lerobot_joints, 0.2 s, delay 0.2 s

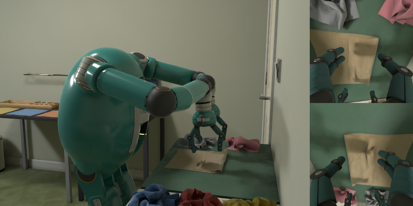R joints 74 43 -65 110 72 -92 -100, 415 -84 900, 10 -1 -99, -99 0 -10, 79, tips 0 -49 146, 12 48 146, -12 48 147. L joints 72 40 -63 109 -111 95 80, 416 71 898, 12 1 -99, 99 0 12, 80, tips 0 49 146, 12 -49 147, -12 -48 147. Torso joints 486. Base. Camera 572 -1354 1299, -27 95 -17, 96 27 -1
{"right_j1.pos": 73.9, "right_j2.pos": 42.9, "right_j3.pos": -65.1, "right_j4.pos": 110.2, "right_j5.pos": 71.9, "right_j6.pos": -92.4, "right_j7.pos": -100.2, "right_grip.pos": 63, "right_thumb_x.pos": 0.0, "right_thumb_y.pos": -48.7, "right_thumb_z.pos": 145.6, "right_index_x.pos": 11.5, "right_index_y.pos": 47.6, "right_index_z.pos": 146.5, "right_middle_x.pos": -11.5, "right_middle_y.pos": 47.7, "right_middle_z.pos": 146.6, "left_j1.pos": 72.2, "left_j2.pos": 39.9, "left_j3.pos": -63.0, "left_j4.pos": 109.3, "left_j5.pos": -110.8, "left_j6.pos": 94.8, "left_j7.pos": 80.0, "left_grip.pos": 64, "left_thumb_x.pos": 0.0, "left_thumb_y.pos": 49.0, "left_thumb_z.pos": 145.6, "left_index_x.pos": 11.5, "left_index_y.pos": -48.5, "left_index_z.pos": 146.7, "left_middle_x.pos": -11.5, "left_middle_y.pos": -48.4, "left_middle_z.pos": 146.5, "t1.pos": 486.4, "forward.pos": 0.0, "left.pos": 0.0, "turn_left.pos": 0.0}

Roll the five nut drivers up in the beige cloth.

{"right_j1.pos": 74.0, "right_j2.pos": 42.8, "right_j3.pos": -64.8, "right_j4.pos": 109.1, "right_j5.pos": 73.2, "right_j6.pos": -92.5, "right_j7.pos": -101.3, "right_grip.pos": 63, "right_thumb_x.pos": 0.0, "right_thumb_y.pos": -49.2, "right_thumb_z.pos": 145.5, "right_index_x.pos": 11.5, "right_index_y.pos": 47.8, "right_index_z.pos": 146.4, "right_middle_x.pos": -11.5, "right_middle_y.pos": 48.0, "right_middle_z.pos": 146.6, "left_j1.pos": 72.3, "left_j2.pos": 39.8, "left_j3.pos": -62.6, "left_j4.pos": 108.0, "left_j5.pos": -109.3, "left_j6.pos": 94.8, "left_j7.pos": 78.8, "left_grip.pos": 64, "left_thumb_x.pos": 0.0, "left_thumb_y.pos": 49.2, "left_thumb_z.pos": 145.6, "left_index_x.pos": 11.5, "left_index_y.pos": -48.5, "left_index_z.pos": 146.9, "left_middle_x.pos": -11.5, "left_middle_y.pos": -48.4, "left_middle_z.pos": 146.8, "t1.pos": 486.4, "forward.pos": -0.1, "left.pos": 0.0, "turn_left.pos": 0.0}
